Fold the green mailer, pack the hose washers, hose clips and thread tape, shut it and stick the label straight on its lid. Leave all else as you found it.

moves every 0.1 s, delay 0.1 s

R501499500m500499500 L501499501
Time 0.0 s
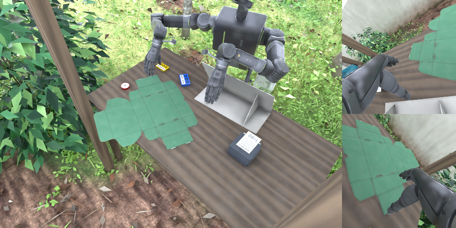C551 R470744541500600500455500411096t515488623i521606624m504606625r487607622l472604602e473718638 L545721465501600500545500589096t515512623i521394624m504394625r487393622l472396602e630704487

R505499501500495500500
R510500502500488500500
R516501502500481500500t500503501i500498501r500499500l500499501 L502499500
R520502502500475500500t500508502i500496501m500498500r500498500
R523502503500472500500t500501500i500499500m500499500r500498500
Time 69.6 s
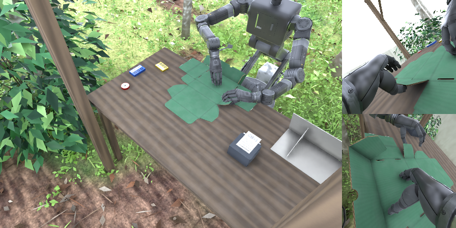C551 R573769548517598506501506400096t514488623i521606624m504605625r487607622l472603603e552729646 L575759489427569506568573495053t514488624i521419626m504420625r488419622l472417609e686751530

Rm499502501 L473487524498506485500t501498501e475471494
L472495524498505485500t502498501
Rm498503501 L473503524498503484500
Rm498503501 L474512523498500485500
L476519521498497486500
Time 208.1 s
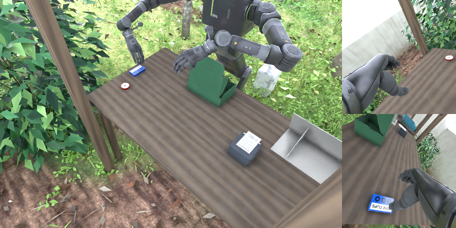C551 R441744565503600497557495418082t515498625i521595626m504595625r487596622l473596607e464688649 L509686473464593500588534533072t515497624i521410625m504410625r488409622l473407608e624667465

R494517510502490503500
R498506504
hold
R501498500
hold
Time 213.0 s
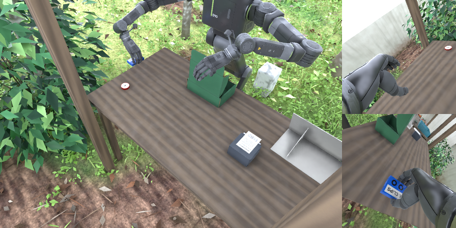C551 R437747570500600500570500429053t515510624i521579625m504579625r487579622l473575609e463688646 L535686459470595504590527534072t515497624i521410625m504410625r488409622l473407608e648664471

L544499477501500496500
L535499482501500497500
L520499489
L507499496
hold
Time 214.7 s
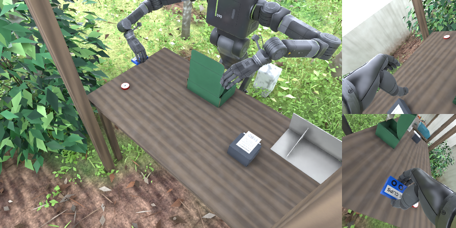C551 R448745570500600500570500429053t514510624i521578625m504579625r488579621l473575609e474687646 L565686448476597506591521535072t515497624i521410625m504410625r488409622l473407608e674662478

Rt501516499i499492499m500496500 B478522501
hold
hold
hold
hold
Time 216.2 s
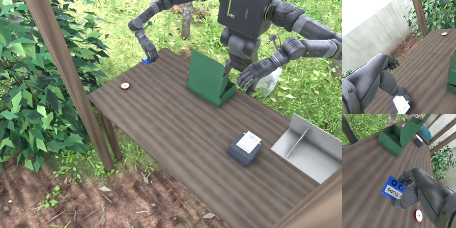C551 R462742570500600500571500429053t515510624i520578625m504579625r488579621l473575609e487686646 L580686448476597506591521535072t515497624i521410625m504410625r488409622l473407608e686662478

R501437501
R500432501
R500434500e494478496
R500433500
R501433500
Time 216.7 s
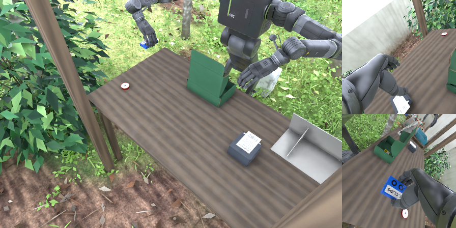C551 R462711570500600500571500429053t515510624i520578625m504579625r488579621l473575609e484677646 L580686448476597506591521535072t515497624i521410625m504410625r488409622l473407608e686662478

R505437499500501500500
R510442496500504500500
R523457488500510500500
R536472481500515500500
R548487475500520500500e501495507
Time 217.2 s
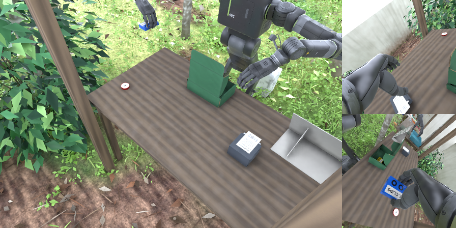C551 R466682567500600500566500425053t515510624i520578625m504579625r488579621l473575609e482668642 L580686448476597506591521535072t515497624i521410625m504410625r488409622l473407608e686662478

R555495471500524499500e501496506
R559499469500525499500
R560499468499526499500
R560499468499526500500
R560499468499525500500
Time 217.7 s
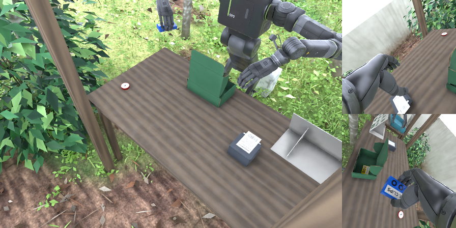C551 R491679554500600501535501406053t515510624i520578625m504579625r488579621l473575609e482666642 L580686448476597506591521535072t515497624i521410625m504410625r488409622l473407608e686662478

R560499468499525500500
R558499468499526499500
R559499468500526499500
R559499469500526499500
R559499469499526500500e524471418
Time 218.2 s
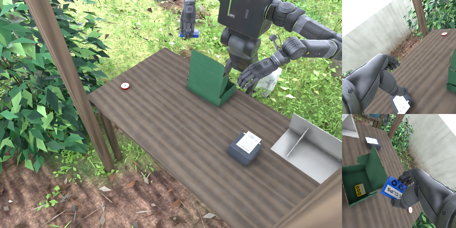C551 R524679535500600501485501401053t515510624i520578625m504579625r488579621l473575609e480661614 L580686448476597506591521535072t515497624i521410625m504410625r488409622l473407608e686662478

R558498469499525500500e533458425
R559498469500525500500e544440433
R557501471500525500500t501516499i501492500m500495499r499498500e554434443
R548512477499521500500e552453455
R536524483499516499500e543476466
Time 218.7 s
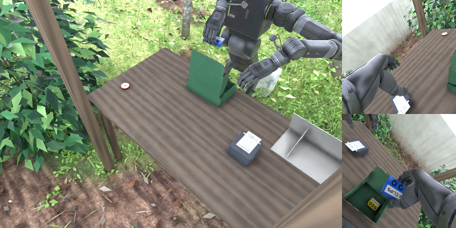C551 R554679518500600501444501417053t515510624i521578626m504579625r487579621l473575609e499637577 L580687448476597506591521535072t515497624i521410625m504410625r488409622l473407608e686662478

R520541491499510499500e527498475
R507554497e514515481
R500563501
R499564501e499546485
R500565501e496567487
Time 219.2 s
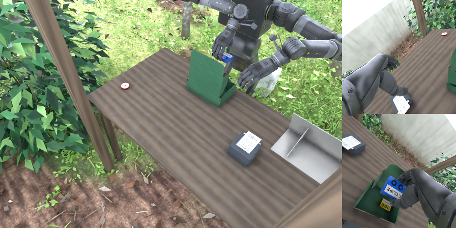C551 R564699512500600500431500427053t515510625i521578626m504579625r487579621l473575609e511637564 L580686448476597506591521535072t515497624i521410625m504410625r488409622l473407608e686662478

R501566501e497576492
R500566502e501573498
R500565502e504562502
R500565502e506560507
R500563502e508552508
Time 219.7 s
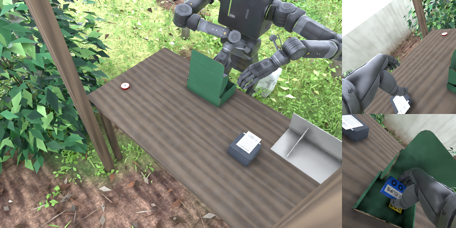C551 R564733512500600500431500427053t515510625i522579626m504579625r487578621l473575609e510671562 L580687448476597506591521535072t515497624i521410625m504410625r488409622l473407608e686662478

R499549502e507540509
R499533501
R499526501
R499524501e505520506
R500521501e505524509
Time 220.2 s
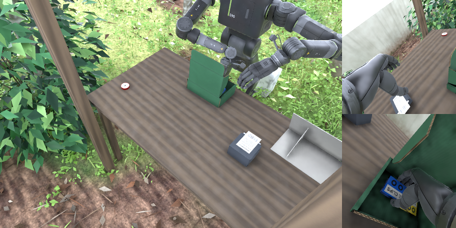C551 R564760512500600500432500427053t515510625i522579626m504579625r487578621l473575609e514690565 L580686448476597506591521535072t515497624i521410625m504410625r488409622l473407608e686662478

R500516501
R499512501
R500509502t499516498i499491498r501498500
R500506502
hold
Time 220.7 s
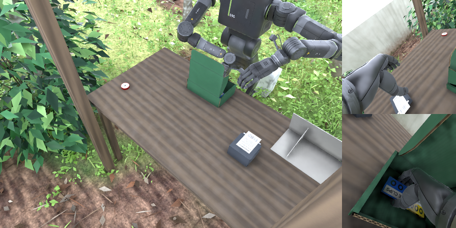C551 R564768512500600500432500427053t515510625i521578626m504578625r487578621l473576609e515697568 L580686448476597506591521535072t515497624i521410625m504410625r488409622l473407608e686662478

hold
hold
R499499501500500500500
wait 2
R500500501
hold
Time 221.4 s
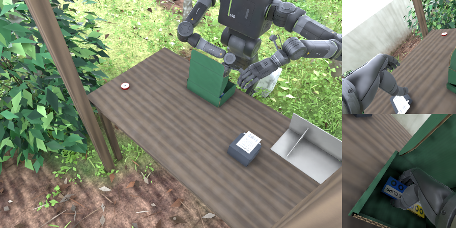C551 R564768512500600500432500427053t515510624i521578625m504578625r487578621l473576609e515697568 L580686448476597506591521535072t515497624i521410625m504410625r488409622l473407608e686662478

R500499501
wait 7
Rt500515499i500493499m501497499
Rt500507500i500497500m500498500r500499500l500499500
Rt500499500i500501500m499500500r500501500l500501500
Rt500499500m500501500
Rt500499500i500502500m500502500r500502500l500502500
Rt500498500i500502500m500503500r500503500l500503500
Rt500496500i500504500m500504500r500504500l500504500
Rt500493500i500510500m500510500r500511500l500511500
Rt500496500l500511499
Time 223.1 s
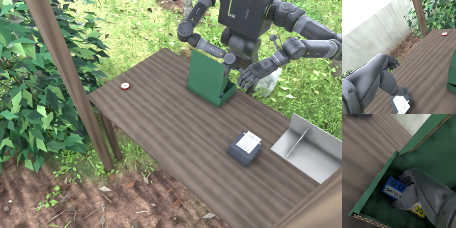C551 R564768512500600500432500427063t515505624i521583625m504583625r487582622l473581609e515698568 L580686448476597506591521535072t515497624i521410625m504410625r488409622l473407608e686662478

hold
Rt500501500l500503499
hold
hold
hold
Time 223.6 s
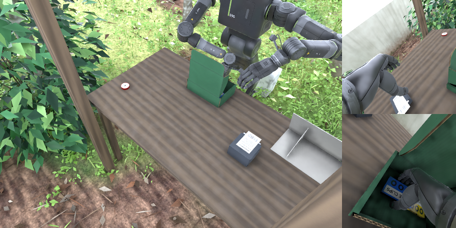C551 R564768512500600500432500427072t515503624i521590625m504590625r487591622l473592608e515698568 L580686448476597506591521535072t515497624i521410625m504410625r488409622l473407608e686662478

hold
R499499502
hold
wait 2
R500486502
R500470502
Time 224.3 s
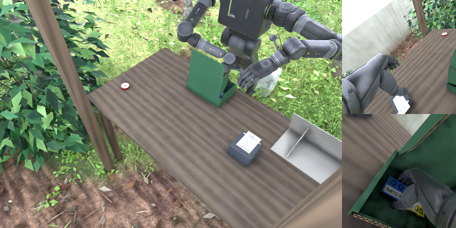C551 R564768512500600500432500427072t515503624i521590625m504590625r487591622l472593608e515698568 L580686448476597506591521535072t515497624i521410625m504410625r488409622l473407608e686662478

R499454502e492478494
R499444501e491472492
R500437501499499500500e490469493
R500436501498496500500e490468495
R500436502496492500500e485466500
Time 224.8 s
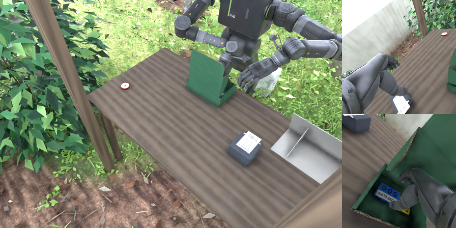C551 R564745512500600499432499427072t515503624i521591625m504590625r487591622l472593608e511687566 L580687448476597506591521535072t515497624i521410625m504410625r488409622l473407608e686662478

R499437502494488499500e485466504
R499437502492485499500e482466509
R499436502491484499500e482467512
R498438503491484499500e483469515
R496440504491484499500e479469521
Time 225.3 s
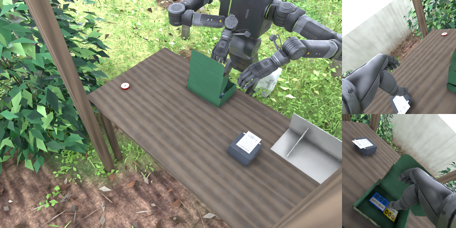C551 R564712512502599488449490415072t515503624i521591625m504590625r487591622l472593608e502669569 L580686448476597506591521535072t515497624i521410625m504410625r488409622l473407608e686662478

R486451506492487500500
R474463510494491500500
R458479514497495499500
R447491518
R441498520499499500500
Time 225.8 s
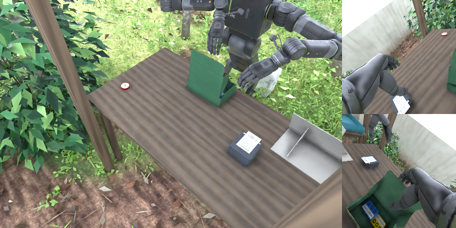C551 R554690515506597477467480408072t515503624i521591625m504590625r487591622l472593608e489659587 L581687448476597506591521535072t515497624i521410625m504410625r488409622l473407608e686662478

R440499520e479505569
R441500520500500500500e487502566
R441499520e493501564
R441499520
R439499520
